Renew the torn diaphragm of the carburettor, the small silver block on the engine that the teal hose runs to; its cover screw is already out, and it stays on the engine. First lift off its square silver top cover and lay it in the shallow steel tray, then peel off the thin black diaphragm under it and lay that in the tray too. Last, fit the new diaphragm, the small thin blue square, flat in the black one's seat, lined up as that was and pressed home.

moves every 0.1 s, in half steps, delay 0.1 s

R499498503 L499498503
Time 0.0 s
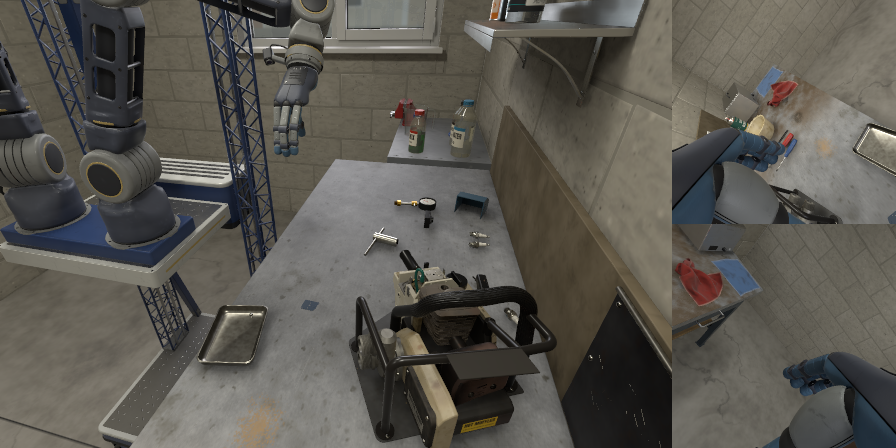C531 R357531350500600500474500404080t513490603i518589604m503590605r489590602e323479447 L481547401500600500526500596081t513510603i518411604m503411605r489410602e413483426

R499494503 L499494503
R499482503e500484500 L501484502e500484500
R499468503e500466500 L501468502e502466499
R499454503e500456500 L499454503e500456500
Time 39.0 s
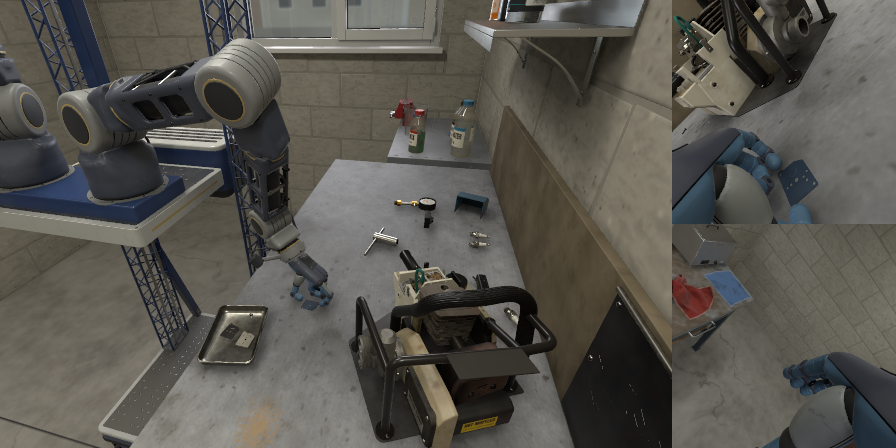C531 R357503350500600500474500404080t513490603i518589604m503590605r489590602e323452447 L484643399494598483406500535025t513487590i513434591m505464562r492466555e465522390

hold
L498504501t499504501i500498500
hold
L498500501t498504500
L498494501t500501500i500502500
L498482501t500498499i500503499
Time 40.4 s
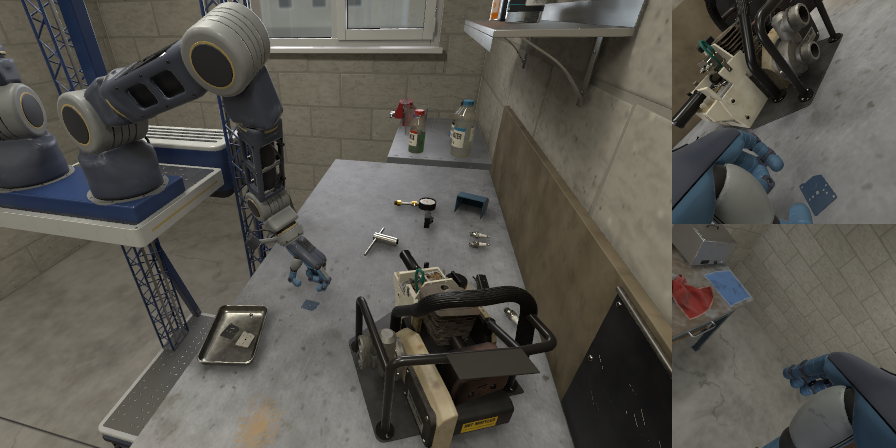C531 R357503350500600500474500404080t513490603i518589604m503590605r489590602e323452447 L484632400494598483407500536024t513486591i513436591m505463562r492466556e462511392

hold
L501514502502502499500
L503528501502504499500
L504536499500506500500
L504538500500506500500
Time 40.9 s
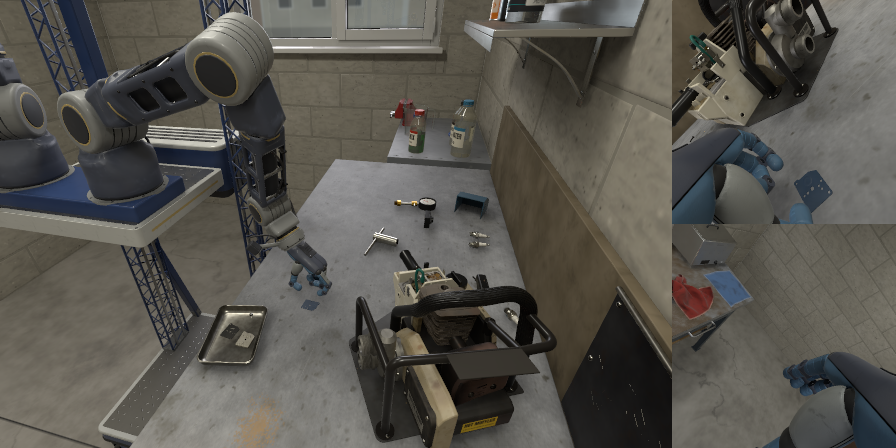C531 R357503350500600500474500404080t513490603i518589604m503590605r489590602e323452447 L484636399493598484407500538024t513486591i513435591m505463562r492466556e463514391

L503532501
L501522502
L499514503
L499510503
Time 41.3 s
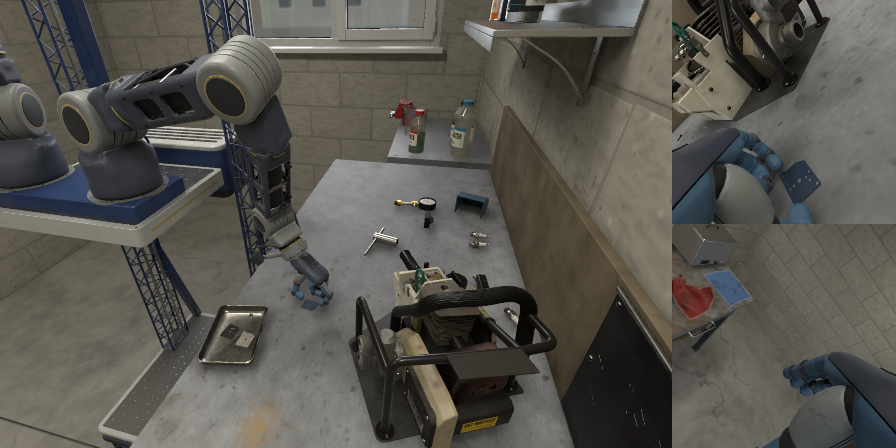C531 R357503350500600500474500404080t513490603i518589604m503590605r489590602e323452447 L485643399493599484408500540024t513486591i513435591m505463562r492466556e465522391

L498510501
L498512501
L498512501t501489501i501511501
Lt500498500i500502500r500500499
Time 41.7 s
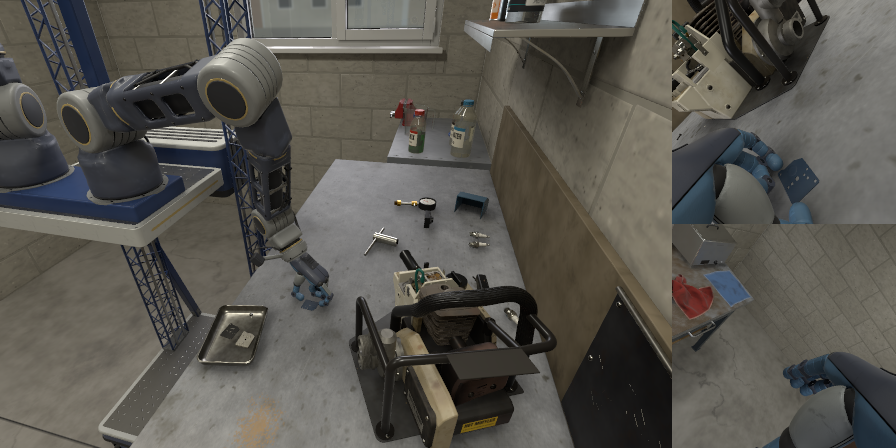C531 R356503350500600500474500404080t513490603i518589604m503590605r489590602e323452447 L485643400493599484408500540023t514485590i514437591m505463562r492466556e465522391

Lt500496500i500503500m500500497r500500497
L498512501t500497500i500501500
hold
Lm500500497r500500498
hold
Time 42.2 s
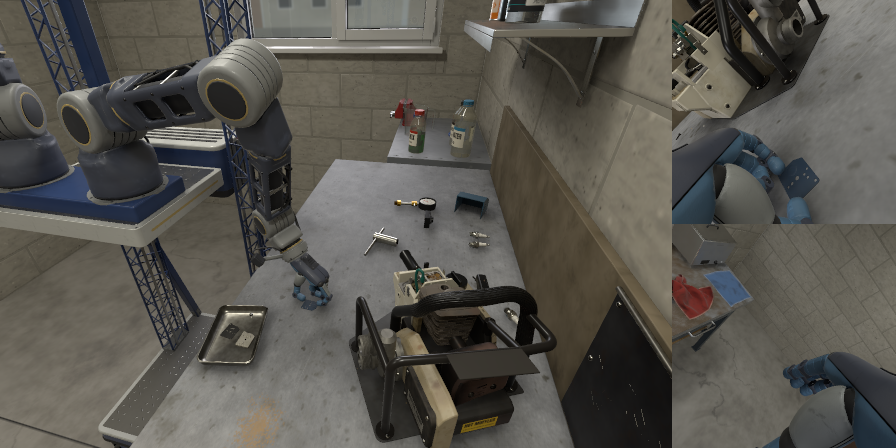C531 R356503350500600500474500404080t513490603i518589604m503590605r489590602e323452447 L485643400493599484408500540017t515482589i514441590m505463560r492466553e466522391

Lt499497501i500502501m500500497r500500498
hold
Lt500495500i501504500m500500498r500499498
Lt500493499i501506498m500500498
Li501507498r500499498
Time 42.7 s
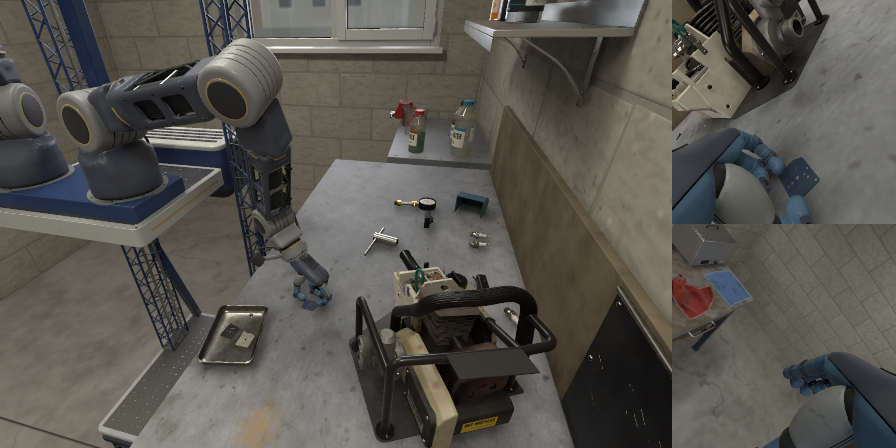C531 R356503350500600500474500404080t513490603i518589604m503590605r489590602e323452447 L485643400493599484408500540016t515481589i515441590m505463555r492465549e466522391

Lt500492499m500499498r500499498
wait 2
L497506499
L497500499t500493499i501506499m500500499r500499499
L497494499t500494499
L498488501
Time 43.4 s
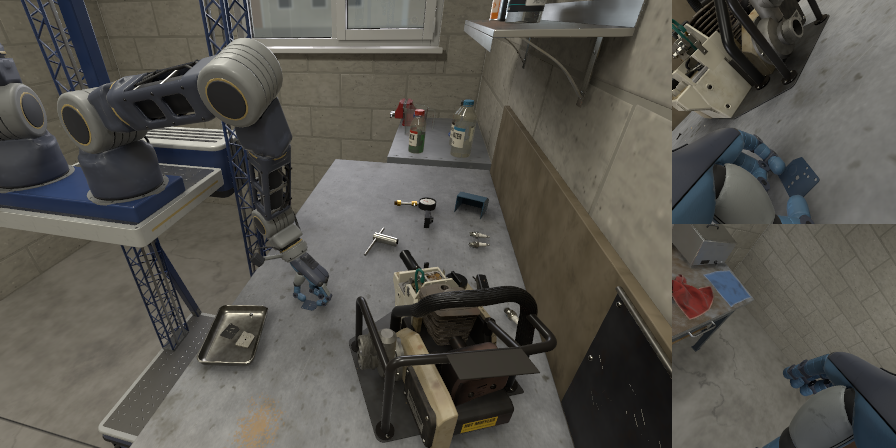C531 R357503350500600500474500404080t513490603i518589604m503590605r489590602e323452447 L485643400493599484408500540016t514480590i515441591m505462553r492464547e465522391

L501480502t500496499i500504499
L501474502t500498499i500502499m500500501r500501501
L499466503m500500502r500501502
L499458503m500501503
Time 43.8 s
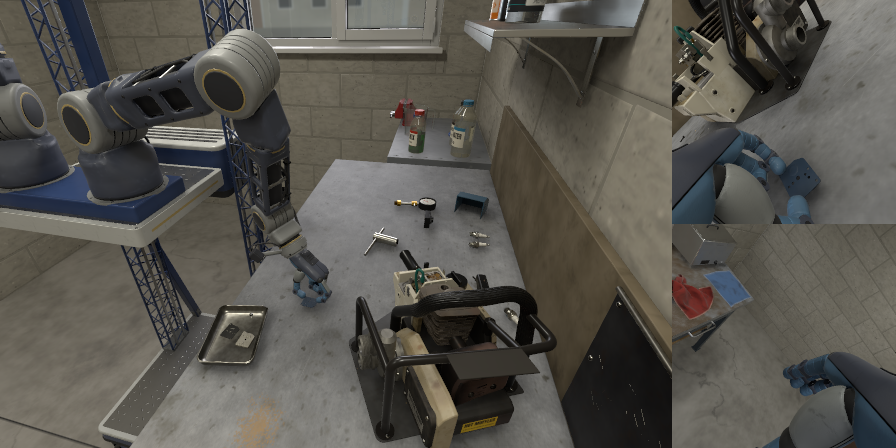C531 R357503350500600500474500404080t513490603i518589604m503590605r489590602e323452447 L485639399493599484408500540016t514480590i514441591m505462553r492464547e465518392

L503446501r500501502
L506434500500498500500e472436500
L510430498500492500500e466432500
L516432496500486500500
